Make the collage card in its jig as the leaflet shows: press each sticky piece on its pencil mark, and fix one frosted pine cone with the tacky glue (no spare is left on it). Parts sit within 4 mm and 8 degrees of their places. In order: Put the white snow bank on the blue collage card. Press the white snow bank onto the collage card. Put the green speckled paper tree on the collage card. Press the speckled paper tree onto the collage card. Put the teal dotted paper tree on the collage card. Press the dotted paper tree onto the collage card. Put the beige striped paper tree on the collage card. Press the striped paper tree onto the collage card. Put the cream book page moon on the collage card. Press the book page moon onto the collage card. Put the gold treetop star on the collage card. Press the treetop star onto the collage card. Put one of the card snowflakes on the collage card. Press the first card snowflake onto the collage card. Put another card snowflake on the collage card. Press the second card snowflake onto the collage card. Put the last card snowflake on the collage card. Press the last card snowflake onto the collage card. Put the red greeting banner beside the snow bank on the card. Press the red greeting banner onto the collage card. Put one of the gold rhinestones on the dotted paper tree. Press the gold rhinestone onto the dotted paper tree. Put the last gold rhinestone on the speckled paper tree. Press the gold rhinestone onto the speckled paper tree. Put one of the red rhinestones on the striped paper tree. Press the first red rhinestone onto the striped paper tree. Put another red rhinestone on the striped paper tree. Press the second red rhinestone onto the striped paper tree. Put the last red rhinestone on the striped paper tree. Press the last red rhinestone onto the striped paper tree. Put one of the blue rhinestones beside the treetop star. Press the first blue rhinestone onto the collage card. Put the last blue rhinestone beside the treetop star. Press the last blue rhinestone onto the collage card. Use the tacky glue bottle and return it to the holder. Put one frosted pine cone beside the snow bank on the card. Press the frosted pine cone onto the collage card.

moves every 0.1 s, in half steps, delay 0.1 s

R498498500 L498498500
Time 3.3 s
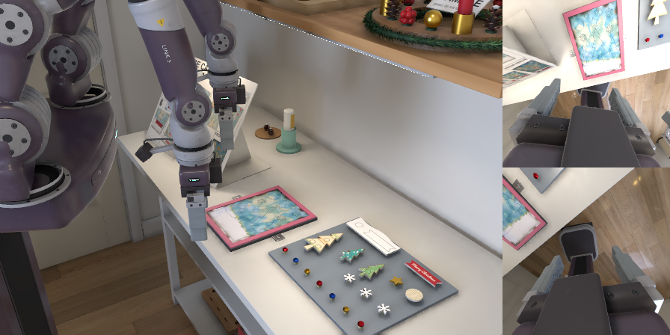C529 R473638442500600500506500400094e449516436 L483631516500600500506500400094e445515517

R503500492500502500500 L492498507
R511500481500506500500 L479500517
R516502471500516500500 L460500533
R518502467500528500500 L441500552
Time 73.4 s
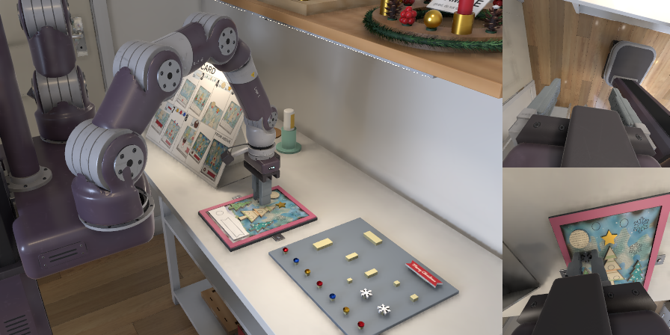C529 R504678523500600500549500413023e479566491 L371655581500600500549500413094e380534553

hold
hold
R501492498
R501486498
R499488497
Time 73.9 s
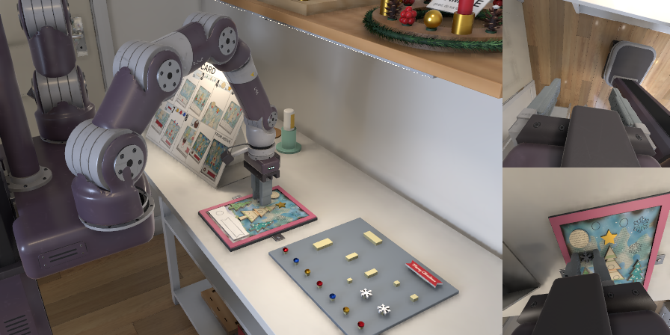C529 R504678523500600500549500413027e479565490 L371655581500600500549500413094e380534553

R499494497
hold
R499498497500500500473
hold
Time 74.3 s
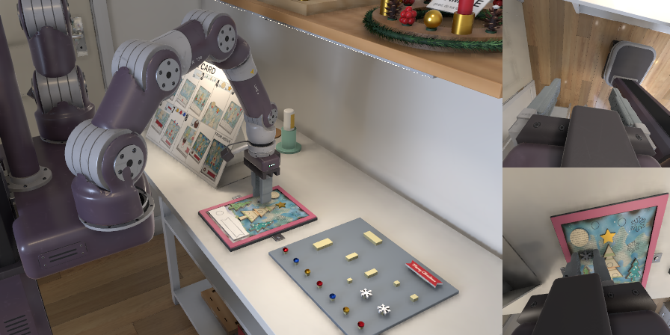C529 R504676523500600500549500413027e478564490 L371655581500600500549500413094e380534553

hold
hold
hold
R500502500
R500506500
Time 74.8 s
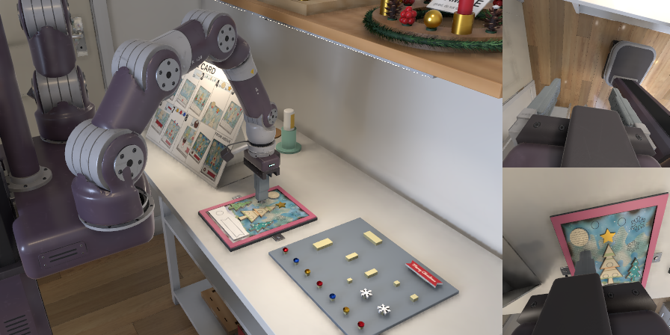C529 R504676523500600500549500413000e478564490 L371655581500600500549500413094e380534553

R499506497
R499506497
hold
hold
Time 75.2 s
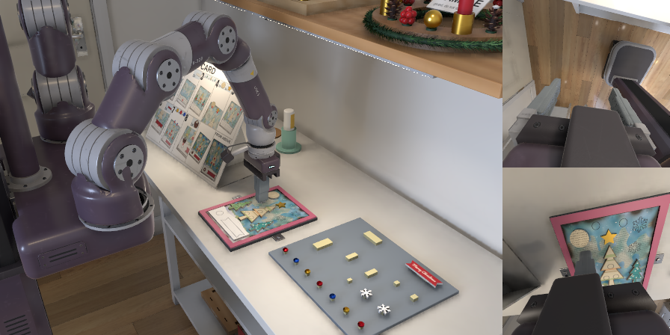C529 R504677523500600500549500413000e479565490 L371655581500600500549500413094e380534553

hold
R500490496
R503476490
R519466467
R532468440500500500536
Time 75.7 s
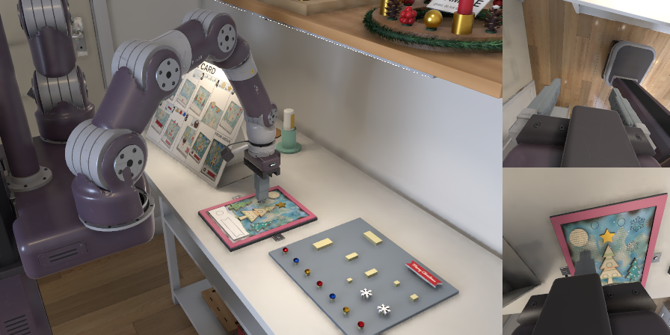C529 R505675522500600500549500413000e478563489 L371655581500600500549500413094e380534553

R543480419
R549490408
R551496405500502500500
R551498405
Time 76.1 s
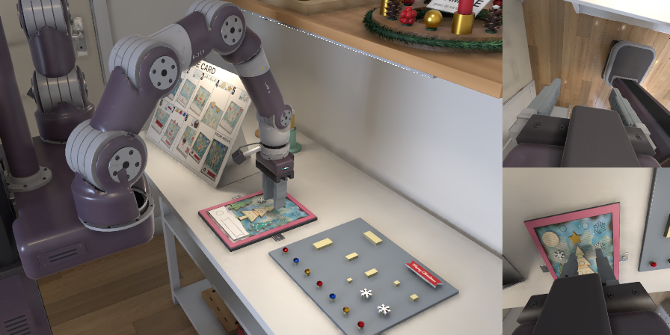C529 R513671507500600500549500413036e483558480 L371655581500600500549500413094e380534553

R551500405
R551500405
R551500405
R551500405
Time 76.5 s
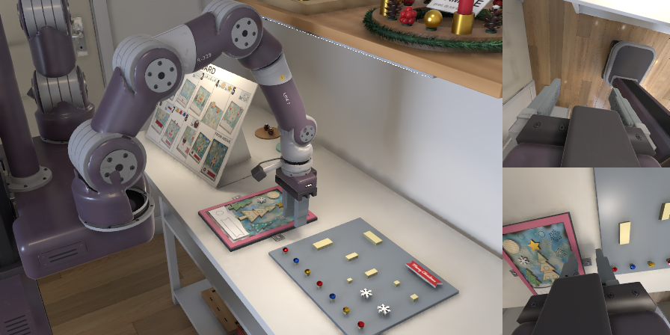C529 R523671487500600501548501412036e491556468 L371655581500600500549499413094e380534553

R551500405
R552500403
R551500405
R551500405
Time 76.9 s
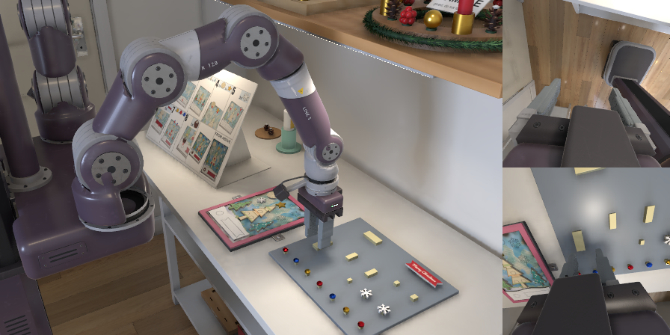C529 R534671467499600501548501412036e497557456 L371655581500600500549500413094e380534553

R553500406
R551500405
R550500411499500497500
R545498420
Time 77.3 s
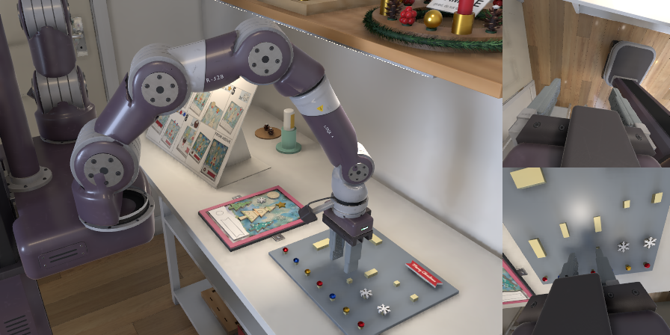C529 R544671448499600500548501412036e503560443 L371654581500600500549500413094e380534553

R533500438
R521498459
R510498478
hold
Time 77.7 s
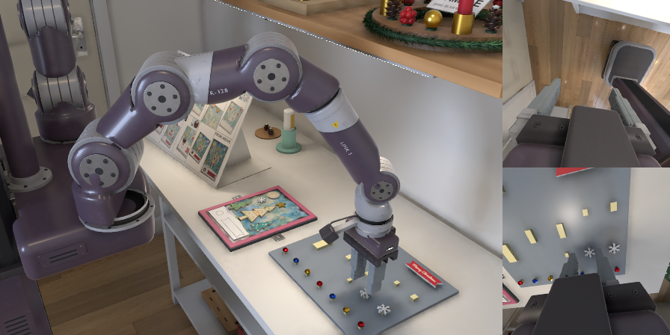C529 R551671434500600501548501412036e505563435 L371654581500600500549500413094e380534553

hold
hold
R498508499
R498518499
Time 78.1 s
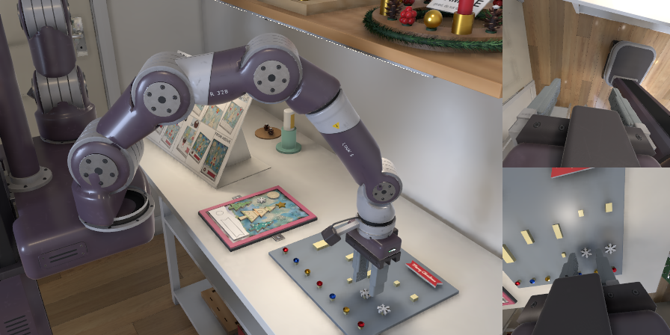C529 R552671433500600500548500412036e506563435 L371654581500600500549500413094e380534553

R498522499
R498518499
R498512499
R498506499
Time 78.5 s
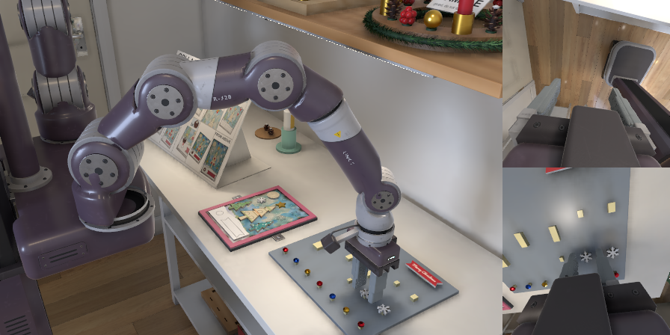C529 R552676433500600500548500412036e507566435 L371654581500600500549500413094e380534553

R498502499
hold
hold
R500500500500500500464
hold
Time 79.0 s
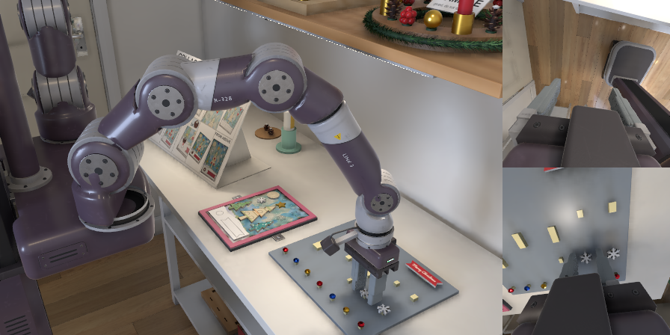C529 R552677433500600500548500412036e507567435 L371654581500600500549500413094e380534553

hold
R499498497
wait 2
R498484499
R496470507
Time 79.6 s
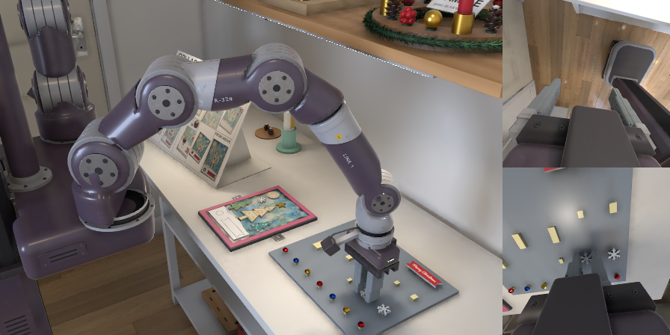C529 R552677433500600500548500412021e507567435 L371654581500600500549500413094e380534553

R485466535
R473472565
R464482588
R461492598
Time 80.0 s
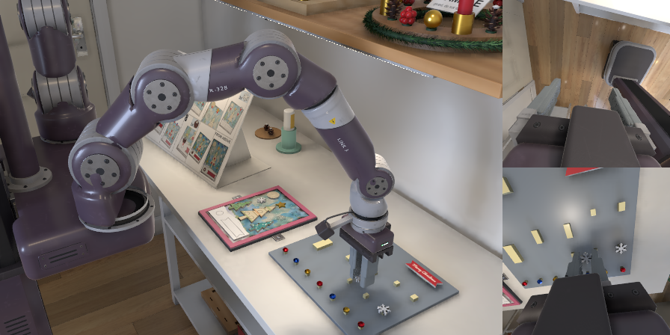C529 R549671440501600500548499412021e504561439 L371654581500600500549500413094e380534553

R460498599
R460498599
R459498601
R459498601
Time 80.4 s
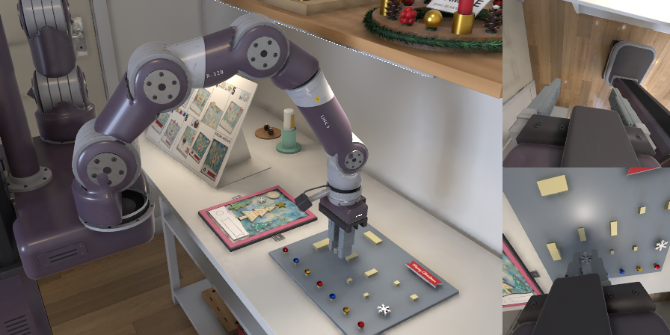C529 R542670461501600499548499412021e500559452 L371654581500600500549500413094e380534553

R460500599
R460500599
R460500599
R460500599
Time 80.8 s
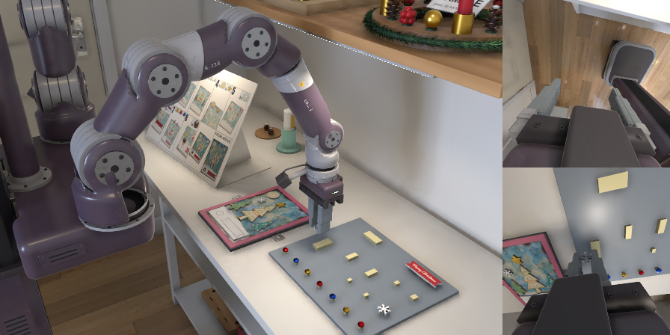C529 R534670483501600499548499412021e495559465 L371655581500600500549500413094e380534553

R463502594502498501500
R466504584
R474510559
R486514533
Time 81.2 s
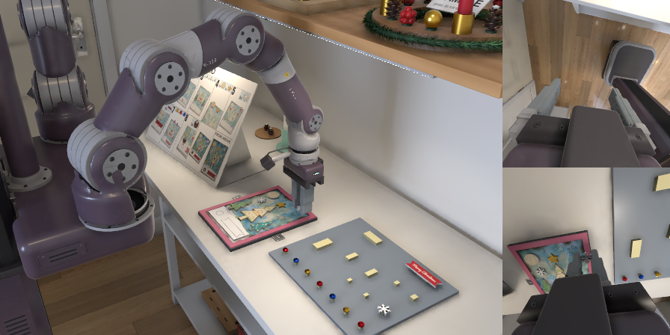C529 R527671502501600499549499413021e490561476 L371655581500600500549500413094e380534553

R495510513
hold
hold
hold
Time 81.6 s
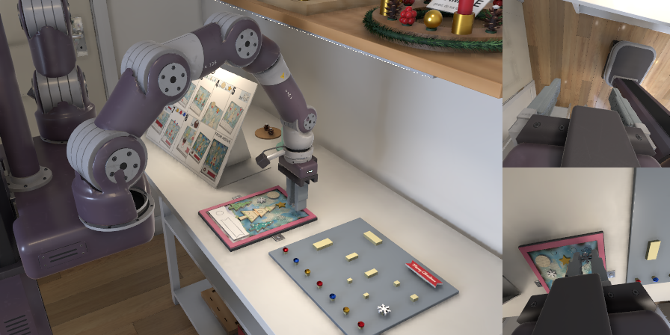C529 R525673507501600500549500413021e489563479 L371655581500600500549500413094e380534553

hold
R499508497
R498518495
R498520495
R499516497
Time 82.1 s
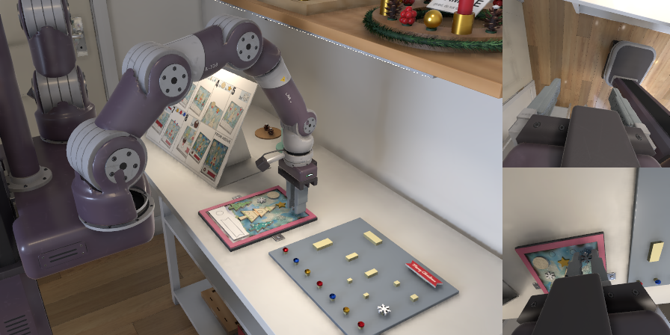C529 R525675507500600500549500413021e490565480 L371655581500600500549500413094e380534553

R499510497500502500500
R499506497
R499504497
R499500497500500500510
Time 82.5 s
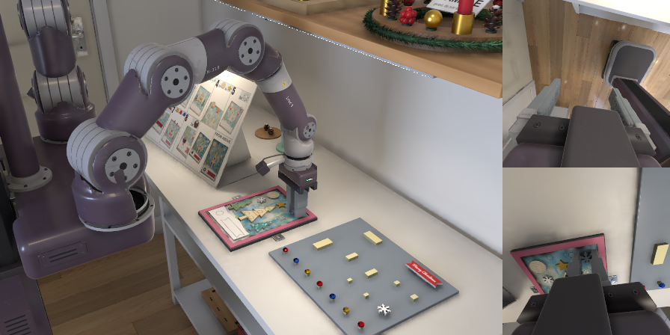C529 R525678507500600500548500412021e491567480 L371655581500600500549500413094e380534553

R499498497500500500506
hold
hold
hold
R498494499
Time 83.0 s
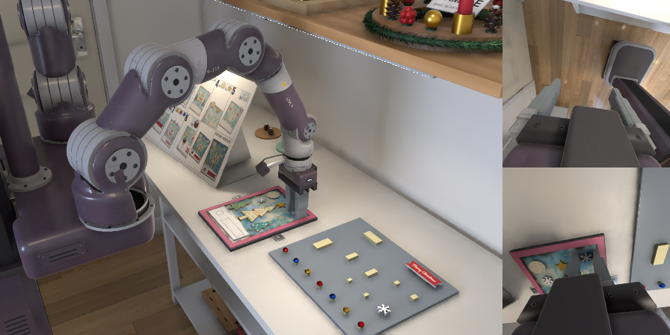C529 R525678507500600500548500412027e491567480 L371655581500600500549500413094e380534553

R498488499
hold
R499494497
R499498497502500501473
